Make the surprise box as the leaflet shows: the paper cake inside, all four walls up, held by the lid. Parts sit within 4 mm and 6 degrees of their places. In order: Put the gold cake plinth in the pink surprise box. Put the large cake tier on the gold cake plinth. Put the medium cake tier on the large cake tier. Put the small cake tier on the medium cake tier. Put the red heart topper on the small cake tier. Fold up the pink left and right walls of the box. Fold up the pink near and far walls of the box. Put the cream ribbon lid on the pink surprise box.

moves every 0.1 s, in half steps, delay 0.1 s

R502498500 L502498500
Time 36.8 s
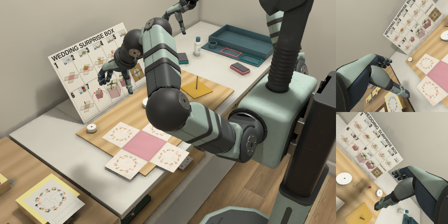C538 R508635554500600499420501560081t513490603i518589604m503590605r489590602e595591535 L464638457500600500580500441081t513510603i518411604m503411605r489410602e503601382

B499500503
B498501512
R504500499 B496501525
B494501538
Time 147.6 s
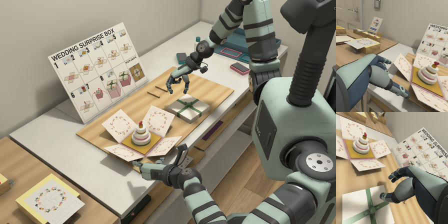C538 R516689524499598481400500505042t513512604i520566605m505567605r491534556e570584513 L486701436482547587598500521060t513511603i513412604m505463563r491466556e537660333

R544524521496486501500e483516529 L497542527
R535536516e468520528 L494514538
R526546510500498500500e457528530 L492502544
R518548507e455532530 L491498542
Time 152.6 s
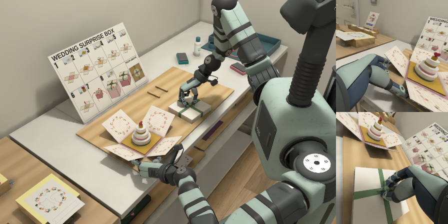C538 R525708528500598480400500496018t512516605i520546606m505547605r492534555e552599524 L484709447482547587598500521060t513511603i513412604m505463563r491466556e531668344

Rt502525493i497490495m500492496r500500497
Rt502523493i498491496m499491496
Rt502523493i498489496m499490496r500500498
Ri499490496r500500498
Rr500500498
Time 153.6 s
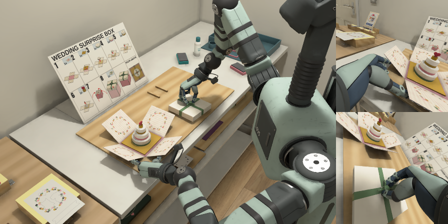C538 R525704528501598480400500496014t513518605i521543605m506547605r492534549e553596521 L484709447482547586598500521060t513511603i513412604m505463563r491466556e531668344

R497406496e494466412
R489414494498500500500t502519495i498492497m499492496r500501499e499476423
R464440490492498499500t502521494i498490496m500491495
R439466486485494497500t502519495i498491496m500492496r500501499
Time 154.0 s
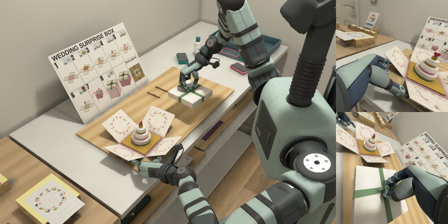C538 R524686528501598479400500496014t513519605i519544606m505547605r492535548e553588504 L484709447482547587598500521060t513511603i513412604m505463563r491466556e531668344

R420486486481492495500t501517496i498493497r500501499
R410494484479492498500m499493497
R407498480479492498500t501518495i499493497
R409498480479494498500t501520494i499491496m498492496
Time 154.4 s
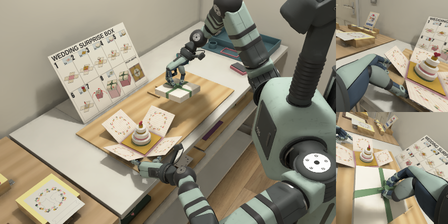C538 R508681524505594467400502491014t513519605i519544605m506547605r492536547e550590505 L484709447482547587598500521060t513511603i513412604m505463563r491466556e531668344

R409496480480494500500t501522493i499490496m498490495
R409496480480494500500t501523493
R407498478479492498500
R409500480479492498500
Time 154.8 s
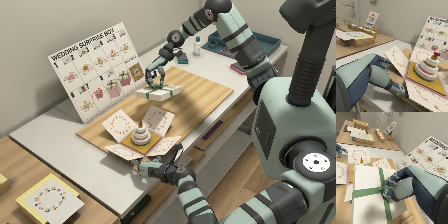C538 R486681519510587452401503485014t513518605i521544605m505547605r492536547e542600515 L484709447482547587598500521060t513511603i513412604m505463563r491466556e531668344

R415506480481494497500
R428514482484494499500
R455526488490496500500
R481536493
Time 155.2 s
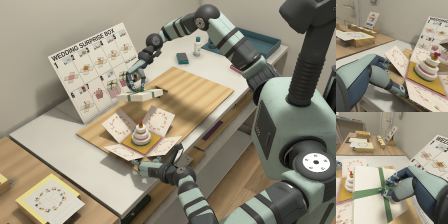C538 R470683516515580442402503479014t512518605i521544605m505547605r492536547e536614524 L484709447482547586598500521060t513511603i513412604m505463563r491466556e531668344

R495544497t502521494i497492496m500491495
R502548498t501518495i498494497m500492496
R502534500
Rt501517496m499493497
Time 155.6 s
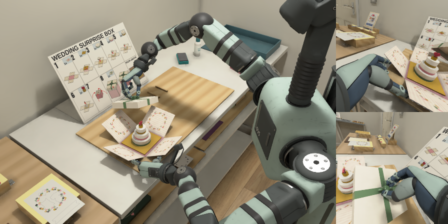C538 R468693515515580441402503479014t512519605i520544605m506547605r492536547e533619525 L484709447482547587598500521060t513511603i513412604m505463563r491466556e531668344

hold
hold
hold
hold
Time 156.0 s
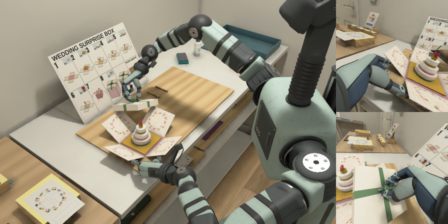C538 R468693516514580442402502479015t512518605i520544605m505547605r492536547e533619525 L484709447482547587598500521060t513511603i513412604m505463563r491466556e531668344

R503498495
R503496495
hold
hold
hold
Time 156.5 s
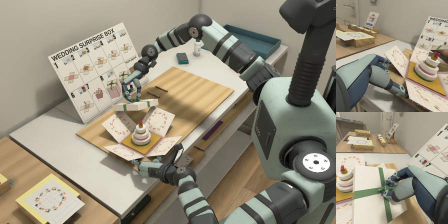C538 R468693515514580442402502479015t512518605i520544605m505547605r492536547e533619525 L484709447482547587598500521060t513511603i513412604m505463563r491466556e531668344

R506502489509504503500 L503500504
R511504480515506503500 L504500509
R512494476513504504500 L504496509
R512484476 L502490510
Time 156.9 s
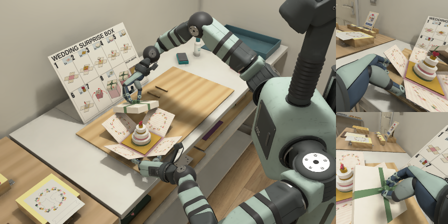C538 R469694512511584447402502482015t512518605i520544605m505547605r492536547e532613518 L484709448482547587598500521060t513511603i513412604m505463563r491466556e530668345

R510478478500500502500 L500484512
R510478478 L499484514
R510480476500500502500 L499486514e494500511
R510482476500500502500 L498488513e494500511
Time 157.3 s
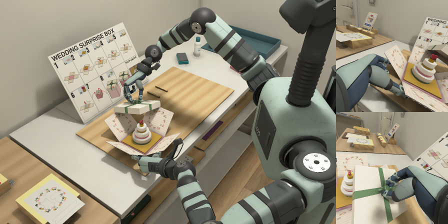C538 R471690508510584447402501482015t512518605i520544605m505547605r492536547e534608514 L483706451482547587598500520060t512511603i513412604m505463563r491466556e529667347

R507488482 L501492508e495500509
R505494493 Le498500502
Lt501500500
hold
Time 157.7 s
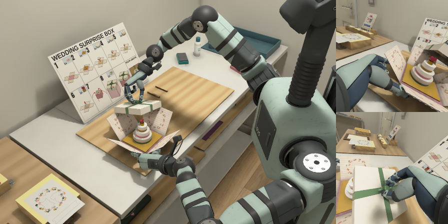C538 R471688506510584447402501482015t512518605i520544605m505547605r492536547e534607513 L483705453482547587598500521060t512511603i513412604m505463563r491466556e528667348

hold
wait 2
L504500497
hold
Rt502518496i498494498m499492496
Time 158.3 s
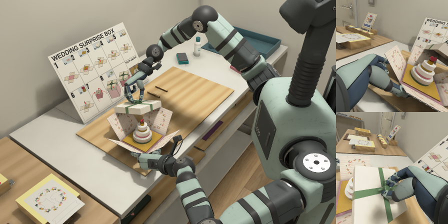C538 R471688506510584447402501482015t512518605i520544605m505547605r492536547e535607513 L483706453482547587598500520060t513510603i513412604m505463563r491466556e528668348

hold
hold
hold
hold
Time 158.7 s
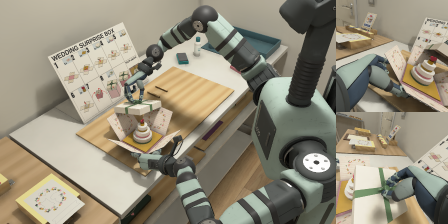C538 R471688506510584447402500482015t513519605i520545606m505547605r492536547e535607513 L484706452482547587598500521060t513511603i513412604m505463563r491466556e529668348

hold
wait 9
R509490492497498505500 L502492514t500493501i500503501
R516482487495498507500 L505486526t500489501i500506501
R515480483499498506500 L504484524t500487501i500509501
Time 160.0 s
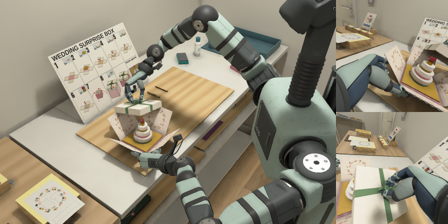C538 R473687505508583446402498482015t513519605i520545606m505547605r492536547e536606513 L484704455482547587598500520053t513505604i513415605m505463563r491466556e527667350

R512484476 L502488512t500499500i500510500
R509486472504500501500 L501492504i500507499
R507486470504500501500 L501492504t500505500
R507486472506500501500t500517495 L501492506i500505499
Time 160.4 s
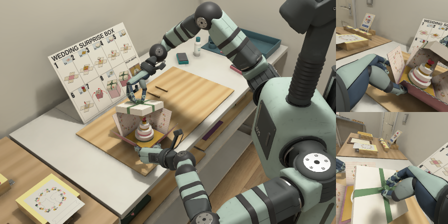C538 R474684500507585448402497481015t513519605i520545606m505547605r492536547e537602508 L484703457482547587598500521047t512504604i513426606m505463563r491466556e526666352

R507488472506500501500 L501494508i499507500
R509490472504500501500 L501494506i500510500
R509490472504500501500 L501496506t501497500i500505500
R507490472 L499496506t501493501i501501500m500500499r500500499
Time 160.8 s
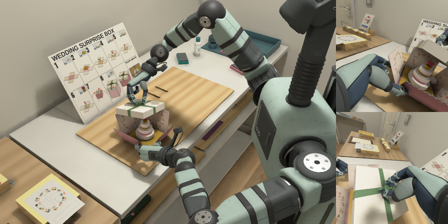C538 R475682495507587451402497481014t512519604i520545606m505547605r492536547e539598502 L484702459482547587598500520044t512505604i513434605m505463563r491466556e526666354

R507490472 L501496506m500500497r500500497
R508490474 L501496506t500492501i500503500
R508490474 L501496508t500495500m500500497
R508492474 L501496508i500504500m500500498r500499498
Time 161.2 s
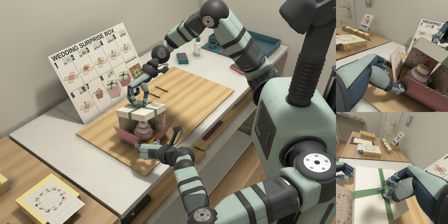C538 R476681490507587451402497481015t512519604i520545606m505547605r492536547e540596498 L483701460482547587598500520037t512498605i513434605m505463560r491466553e525666355

R508492474 L501496506t501497500i500504500m500500498
R506494479 L501498506t501497500i500505499
R507494482 L501498506t501496500i500505499
R506496489 Lt501496500
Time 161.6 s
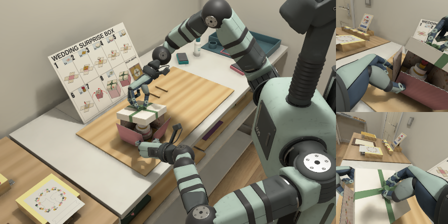C538 R477679485507587451402497481014t512519604i520545606m505547605r492536547e541594494 L483701462482547587598500521031t512495605i513439605m505463558r491465551e524666356

Lt501496500i501503500
Lt501496500i501503500
hold
Lt501496500i500503500
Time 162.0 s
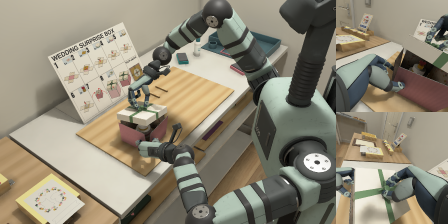C538 R477679485507587451402497481014t512519604i520545606m505547605r492536547e541594494 L483701462482547587598500521026t512491605i513442605m505463558r491465551e524666357

Li500503500
Lt501496500i500504500
hold
Lt500496499i500504499
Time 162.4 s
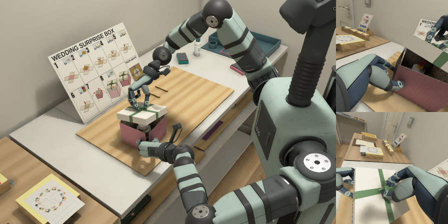C538 R477679485507587451402497481014t512519604i520545606m505547605r492536547e541594494 L483701462482547587598500520022t513489605i513445605m505464558r491465551e524666357

Lt500496499i500504499
hold
Lt501497500
Li500501500
